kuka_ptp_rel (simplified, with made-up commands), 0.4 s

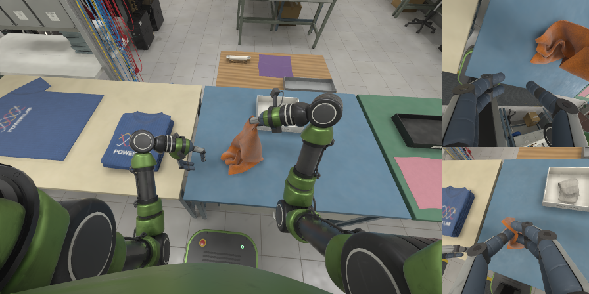R joints 0 16 135 62 -111 106, 520 -90 1115, 53 29 -80, 31 -94 -13, 0, tips 0 -8 146, 12 1 146, -12 3 146. L joints 12 -6 130 65 -101 135, 408 133 962, -1 -42 -91, 42 -82 38, 35, tips 0 27 146, 12 -26 146, -12 -26 146. Torso joints 610. Base. Camera 101 6 1601, 52 5 -85, 9 -100 0

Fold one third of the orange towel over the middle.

R: PTP_REL {A1 -7.23, A2 -5.35, A3 5.44, A4 -3.54, A5 0.15, A6 -1.91}
L: PTP_REL {A1 -0.37, A2 0.05, A3 -0.15, A4 -0.20, A5 0.31, A6 0.06}
L: GRIP(35.2)
